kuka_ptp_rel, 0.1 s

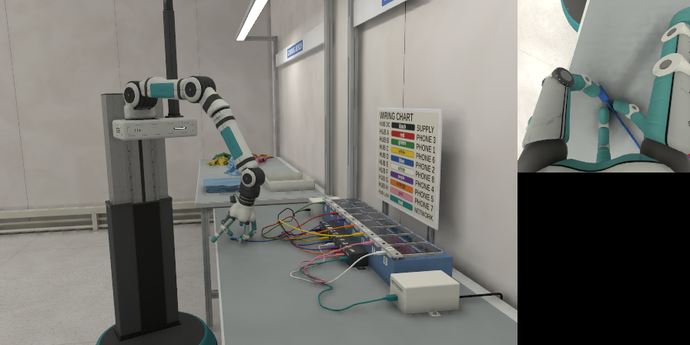R joints -24 82 66 -5 50 -9, 548 196 857, -26 -19 -95, 77 56 -32, 30, tips 0 -23 132, 111 -36 131, 13 19 132, -13 18 132, -113 -36 129. Torso joints 942. Base. Camera 1995 -510 1366, -86 48 -16, 49 87 -3

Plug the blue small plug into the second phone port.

PTP_REL {A1 0.01, A2 0.08, A3 -0.10, A4 0.00, A5 0.02, A6 -0.01}
GRIP(29.4)
